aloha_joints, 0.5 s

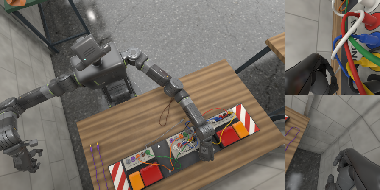R joints 133 87 -89 112 -102 95 -138, 422 -469 1042, 0 0 -100, 92 -38 0, 15, tips 17 26 107, 17 68 108, 6 43 74, -10 40 66, -22 39 59. L joints 89 29 -53 34 64 -51 -57, 793 388 888, 39 42 -82, -73 68 0, 0, tips 19 -35 107, 20 -50 108, 7 -45 63, -10 -43 56, -22 -42 51. Torso joints 185. Base. Camera 553 95 1781, -30 9 -95, 41 91 -4
[1.555, 0.505, -0.928, 0.598, 1.120, -0.887, -0.993, 0.00, 0.019, -0.035, 0.107, 0.020, -0.050, 0.108, 0.007, -0.045, 0.063, -0.010, -0.043, 0.056, -0.022, -0.042, 0.051, 2.318, 1.521, -1.555, 1.948, -1.785, 1.665, -2.404, 0.15, 0.017, 0.026, 0.107, 0.017, 0.068, 0.108, 0.006, 0.043, 0.074, -0.010, 0.040, 0.066, -0.022, 0.039, 0.059, 0.185, 0.000, 0.000, 0.000]

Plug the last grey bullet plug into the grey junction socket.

[1.553, 0.497, -0.926, 0.584, 1.121, -0.877, -1.001, 0.00, 0.019, -0.047, 0.101, 0.021, -0.041, 0.101, 0.007, -0.045, 0.063, -0.011, -0.043, 0.055, -0.022, -0.042, 0.051, 2.318, 1.521, -1.555, 1.948, -1.786, 1.664, -2.404, 0.15, 0.017, 0.025, 0.107, 0.017, 0.068, 0.108, 0.006, 0.043, 0.074, -0.010, 0.040, 0.066, -0.021, 0.039, 0.059, 0.185, 0.000, 0.000, 0.000]
